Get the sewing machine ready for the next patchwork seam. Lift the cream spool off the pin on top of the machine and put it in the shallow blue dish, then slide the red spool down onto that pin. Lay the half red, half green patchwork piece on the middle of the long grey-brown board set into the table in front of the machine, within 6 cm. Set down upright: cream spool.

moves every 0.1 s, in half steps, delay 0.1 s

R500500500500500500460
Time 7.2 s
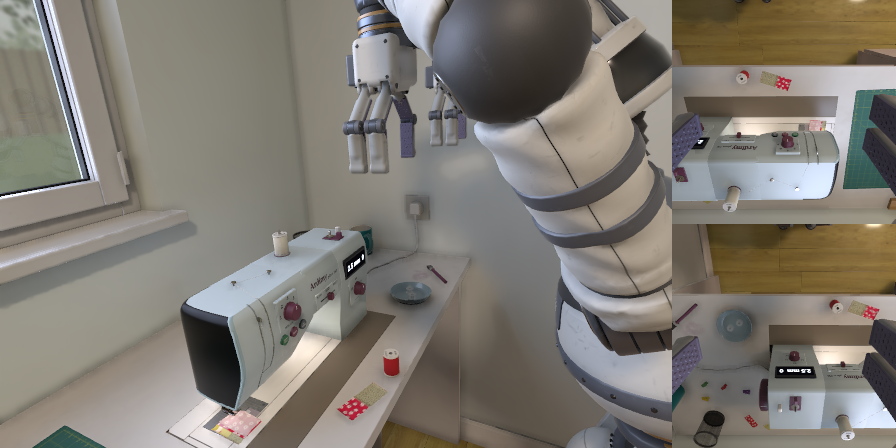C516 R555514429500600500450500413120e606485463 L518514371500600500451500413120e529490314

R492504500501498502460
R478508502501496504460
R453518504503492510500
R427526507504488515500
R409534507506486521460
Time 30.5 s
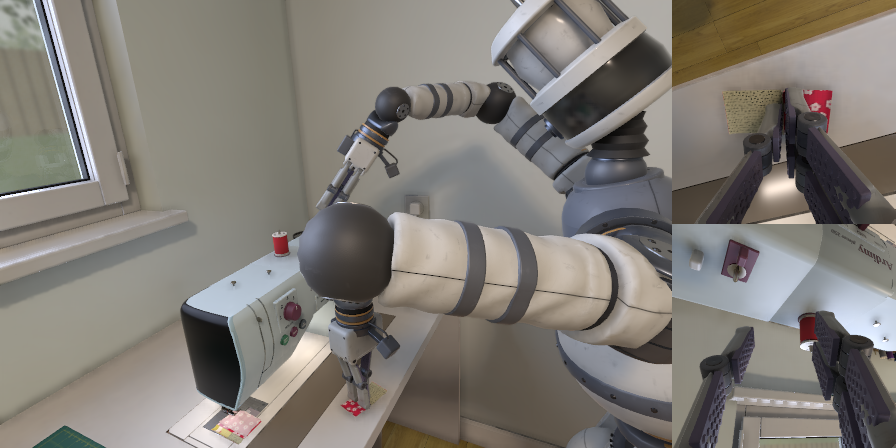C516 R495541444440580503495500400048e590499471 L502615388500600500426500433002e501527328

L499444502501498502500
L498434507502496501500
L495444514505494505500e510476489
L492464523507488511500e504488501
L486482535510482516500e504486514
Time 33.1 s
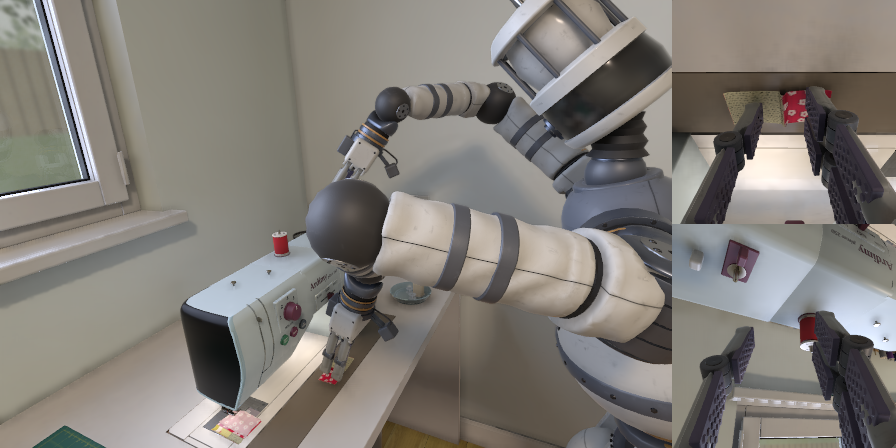C516 R495542444440580503495500400048e590499471 L493612408470594518450501413034e503524340

L527442485
L531434484
L531436484
L522452488e512476482
L514468492e507486488
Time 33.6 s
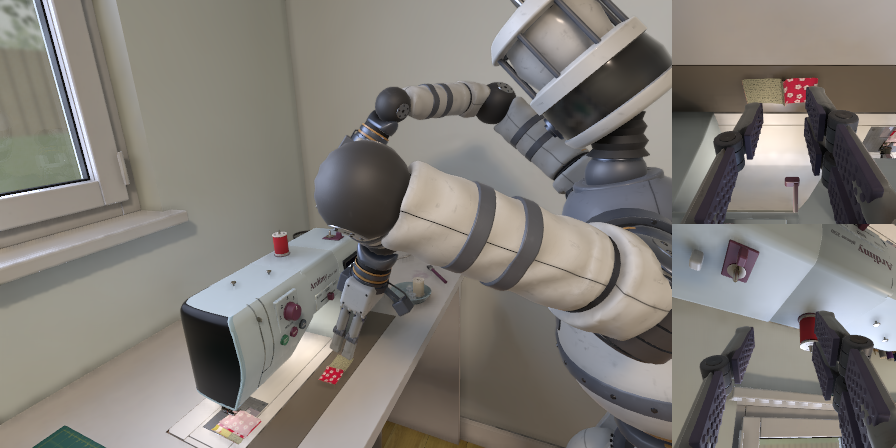C516 R495541444440580503495500400048e590499471 L499597404469593519450501413034e506515334

Le502496493
L503498497
L500498500
hold
hold
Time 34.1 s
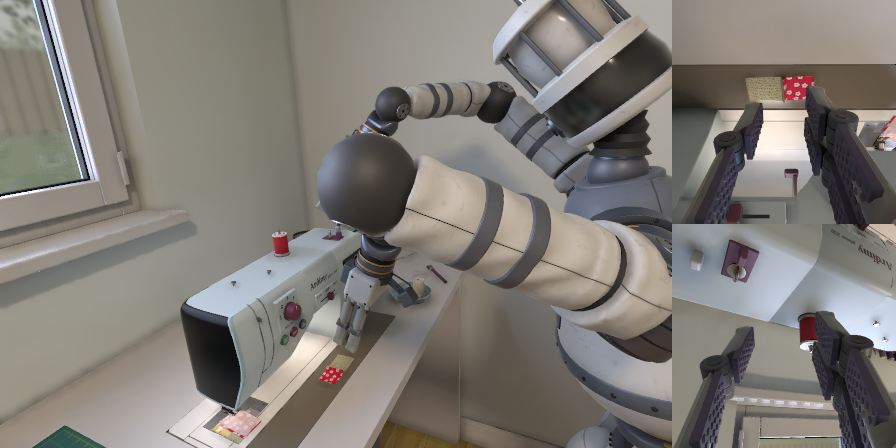C516 R495542444440580503495500400048e590499471 L501595403470594518450501413034e507513332

hold
hold
hold
hold
hold
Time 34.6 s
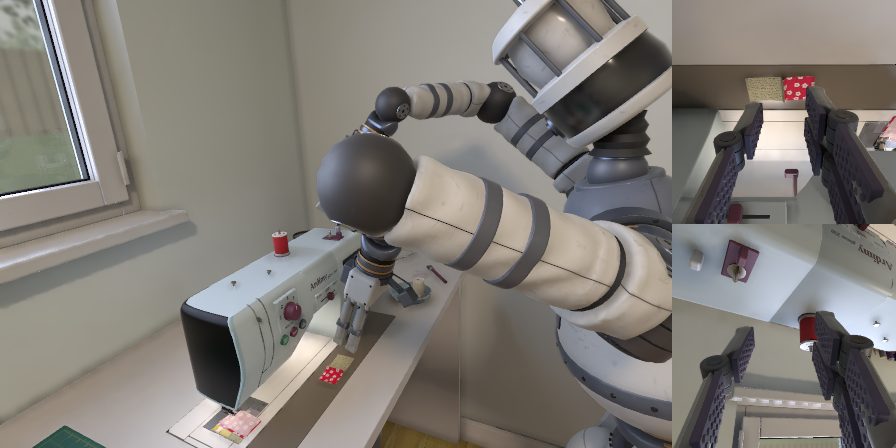C516 R495542444440580503495500400048e591499471 L501595403470594518450501413034e507513332

hold
hold
hold
hold
hold
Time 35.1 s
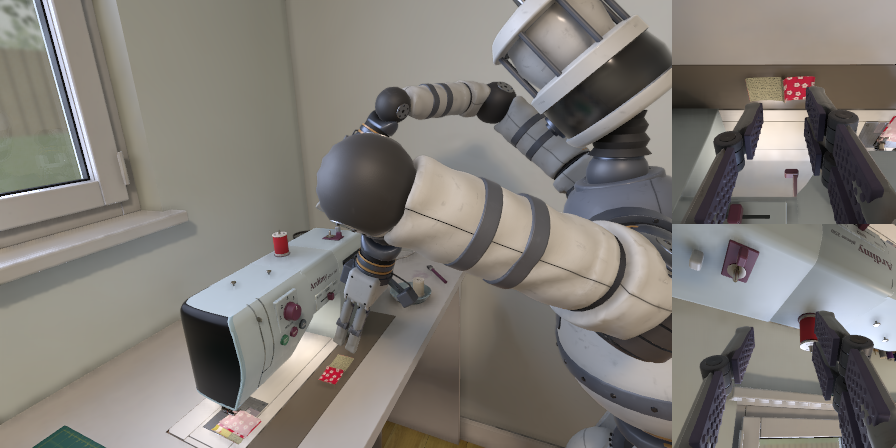C516 R495541444440580503495500400048e591499471 L501595403470594518450501413034e507513332

done
